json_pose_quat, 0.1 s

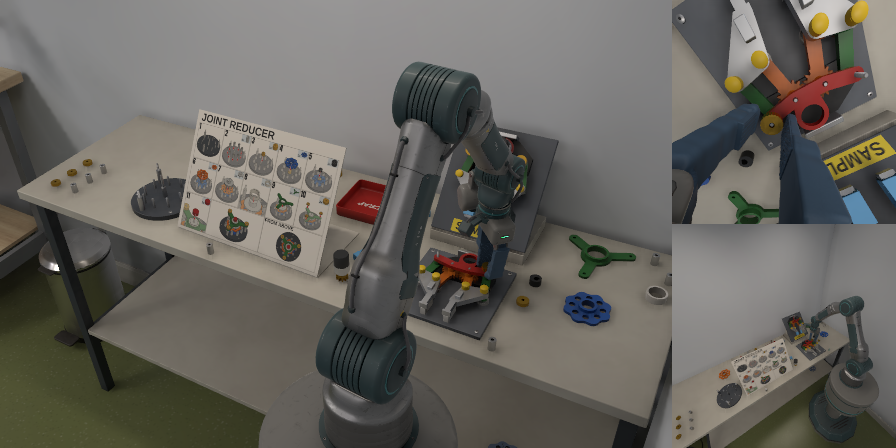R 518 70 912, 5 8 -100, 55 83 9, 32. Base. Camera -572 -524 1911, 59 56 -59, 66 -75 -5
{"arm": {"position": [0.518, 0.070, 0.912], "rotation": [0.014, 0.287, 0.957, 0.044], "gripper": 0.032}, "base": [0.000, 0.000, 0.000]}

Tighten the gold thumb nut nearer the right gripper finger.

{"arm": {"position": [0.511, 0.072, 0.911], "rotation": [0.001, 0.038, 0.998, 0.046]}}
